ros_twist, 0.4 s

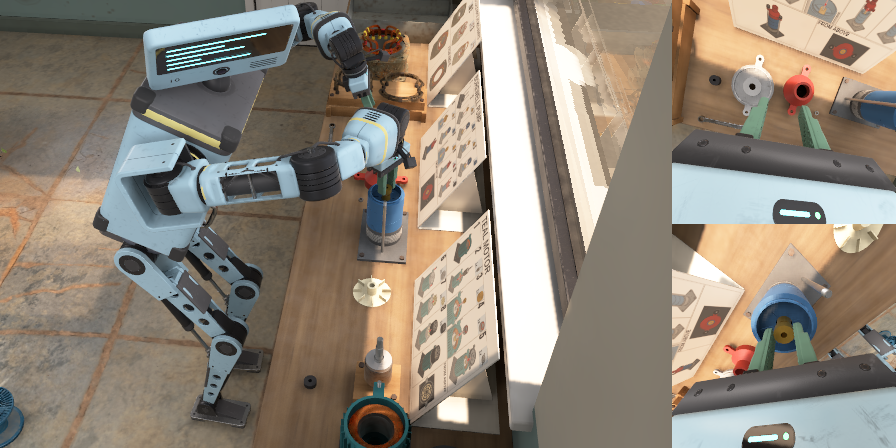R 520 17 181, 0 0 -100, -59 -81 0, 26. L 449 297 232, 34 4 -94, 11 -99 0, 43. Base. Camera 581 -1389 1360, -10 72 -68, 99 13 0

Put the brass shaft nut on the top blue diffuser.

right_twist: {linear: {x: 0.000, y: 0.000, z: 0.000}, angular: {x: 0.00, y: 0.00, z: -2.06}}
right_gripper: {position: 0.000}
left_twist: {linear: {x: 0.000, y: 0.000, z: 0.000}, angular: {x: 0.00, y: 0.00, z: 0.00}}
left_gripper: {position: 0.043}
cmd_vel: {linear: {x: 0.000, y: 0.000}, angular: {z: 0.000}}
